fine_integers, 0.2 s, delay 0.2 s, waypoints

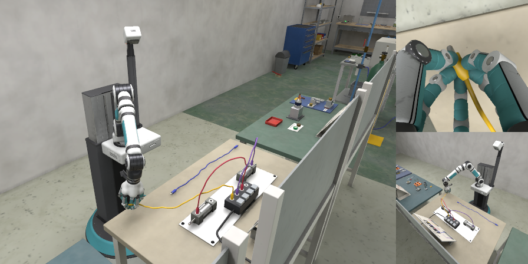R 511 -323 64, -14 -7 -99, 89 42 -16, 16, tips 0 -21 144, 12 -4 146, 9 10 145, -9 10 144, -12 -5 146. Base. Camera 1399 -951 1009, -55 69 -46, 77 64 3
51104,-32256,6388,-16307,-25760,2091,1637,0,-2131,14390,1213,-418,14562,943,954,14472,-944,1012,14443,-1226,-454,14606,0,0,0

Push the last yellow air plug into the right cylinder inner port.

53915,-29259,9248,-16321,-26599,649,193,0,-1057,13856,-1201,403,12748,-699,-799,12874,605,-540,12947,1451,574,12568,5,-63,0
